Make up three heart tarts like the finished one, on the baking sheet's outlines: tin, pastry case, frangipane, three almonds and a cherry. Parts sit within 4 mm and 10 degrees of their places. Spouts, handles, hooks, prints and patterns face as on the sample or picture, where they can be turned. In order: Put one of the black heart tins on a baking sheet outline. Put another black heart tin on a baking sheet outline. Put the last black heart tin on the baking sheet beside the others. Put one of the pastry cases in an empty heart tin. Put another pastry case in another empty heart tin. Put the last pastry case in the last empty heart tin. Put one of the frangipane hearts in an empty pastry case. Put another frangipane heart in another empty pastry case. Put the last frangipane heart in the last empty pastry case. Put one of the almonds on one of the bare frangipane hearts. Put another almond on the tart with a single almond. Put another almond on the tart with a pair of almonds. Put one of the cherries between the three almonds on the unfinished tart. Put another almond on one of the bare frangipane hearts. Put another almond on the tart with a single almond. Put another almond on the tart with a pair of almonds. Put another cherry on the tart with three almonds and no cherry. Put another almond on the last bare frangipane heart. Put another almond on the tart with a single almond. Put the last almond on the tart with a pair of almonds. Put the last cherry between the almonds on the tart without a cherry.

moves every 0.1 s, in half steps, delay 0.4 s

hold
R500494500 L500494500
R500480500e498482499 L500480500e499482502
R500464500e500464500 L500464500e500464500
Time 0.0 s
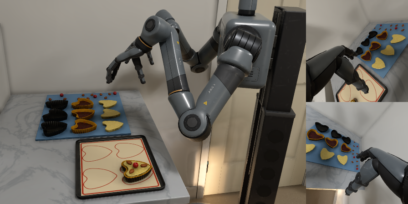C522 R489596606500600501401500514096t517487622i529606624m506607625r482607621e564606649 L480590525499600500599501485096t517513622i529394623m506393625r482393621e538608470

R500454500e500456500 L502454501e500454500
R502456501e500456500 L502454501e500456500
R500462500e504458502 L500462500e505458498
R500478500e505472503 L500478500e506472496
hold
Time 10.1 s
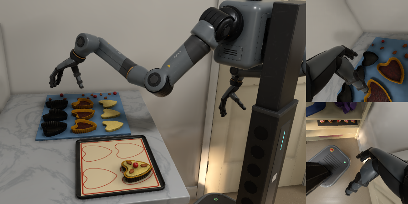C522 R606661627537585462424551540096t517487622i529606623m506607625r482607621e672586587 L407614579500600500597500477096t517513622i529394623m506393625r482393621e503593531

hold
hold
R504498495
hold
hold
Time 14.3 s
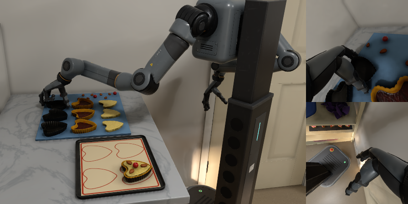C522 R591661640537585462424551540096t517487622i529606623m506607625r482607621e660586598 L392644588500600500598500479096t517513622i529394623m506393625r487460567e497598542

Lt500499500m500505500
Lm500505500
Lt500494502i500502501m500502500
Lt500486504i500505502m500504501r500500498
Lt500480505i499508503m500506501r500500497
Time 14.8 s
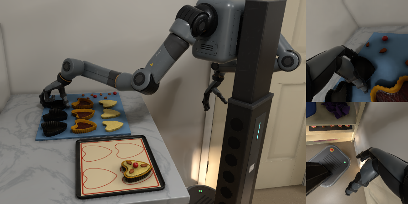C522 R591661640537585462424551540096t517487622i529606623m506607625r482607621e660586598 L393644588500600500598500479096t517512622i529393623m506398624r487460567e497598542

Lt500480505i499509503m500509501
Lr500500497
Lm500510501r500500497
Lt501483503r500500497
Lr500500497
hold
L500496500i499509503m500509500r500499497
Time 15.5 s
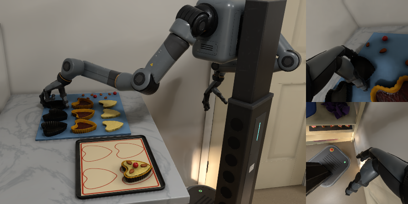C522 R591661640537585462424551540096t517487622i529606623m506607625r482607621e660586598 L392644588500600500598500479095t516508623i529395624m506398625r487460563e497598542

L500486500
L501468498
L507448494r500499499
L523442478
L548450454500502500500
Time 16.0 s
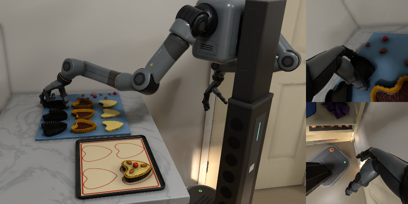C522 R591661640537585462424551540096t517487622i529606623m506607625r482607621e660586598 L392644588500600500598501479094t516508623i529395624m506399625r487459559e497598542

L568468434500506500500
L576484425500508500500
L577494423501508498500
L578498426499510497500
L578500426499514497500
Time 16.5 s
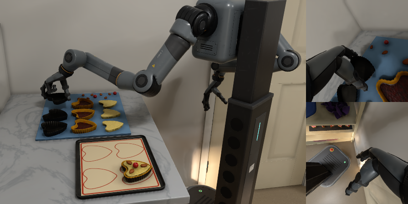C522 R591661640537585461424551540096t517487622i529606623m506607625r482607621e659586598 L400631581499600500598501478094t516508623i529395624m506399625r487458557e504600531

L579502424500516500500
L577502423500518500500
L577500423501518498500
L577500423501518498500
L579500424498518499500
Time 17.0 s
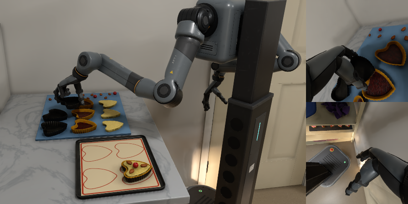C522 R591661640537585461424551540096t517487622i529606623m506607625r482607621e659586598 L420630561499600500595501468094t516508623i529395624m506399625r487458557e526600513

L578500426498516499500
L576500425501516498500t502484503r500499499
L576500425501518498500
L576500425500518500500
L576500425500516500500e579470506
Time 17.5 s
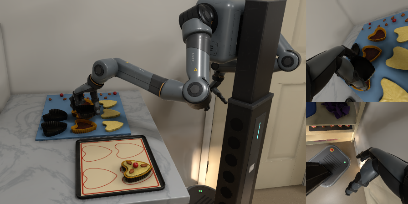C522 R591661640537585461424551540096t517487622i529606623m506607625r482607621e659586598 L440630543499600500589501454094t516508623i529395624m506399625r487458557e545593501

L578500426501516498500e574502536
L577504428499514497500e565516550
L577510428499512497500e558500538
L570518433501510498500
L557526443501508498500
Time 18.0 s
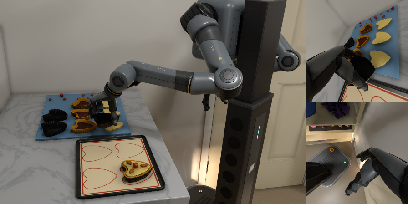C522 R591661640537585462424551540096t517487622i529606623m506607625r482607621e659586598 L460630523499600500581501441094t517508623i529395624m506399625r486457556e568580496

L538528460500506500500
L520526481
L508518493499502497500
hold
hold
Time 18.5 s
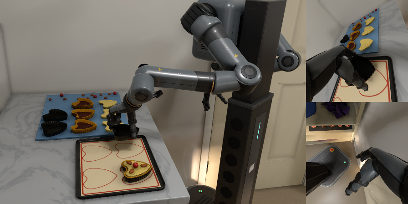C522 R591661640537585462424551540096t517487622i529606623m506607625r482607621e659586598 L480635504499600501573501432094t517508623i529395624m506399625r486457556e583579504

hold
Lt500484503
hold
hold
L499506502
L500514500
